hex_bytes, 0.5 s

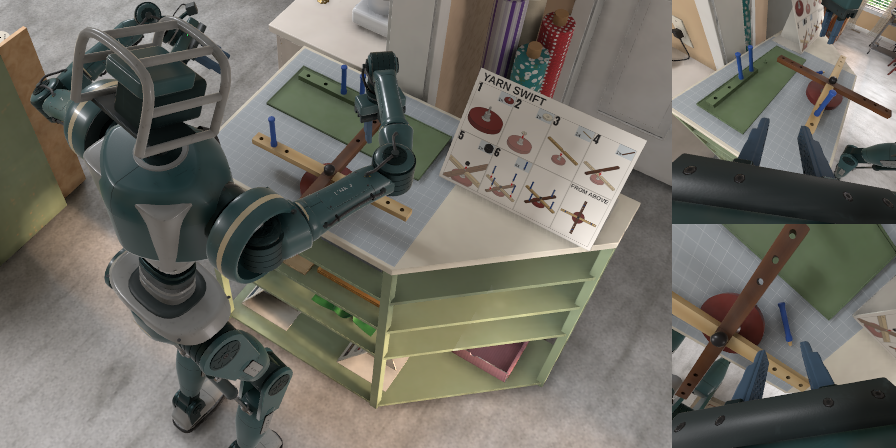R 113 1423 1290, 1 100 -8, 95 1 32, 42. L -276 1373 1486, 81 56 -17, -21 1 -98, 38. Base. Camera 1598, 1 81 58, 100 -1 0

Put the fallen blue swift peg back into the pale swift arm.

845823C6F7FE80283BB16800800800800800800A8A800800800
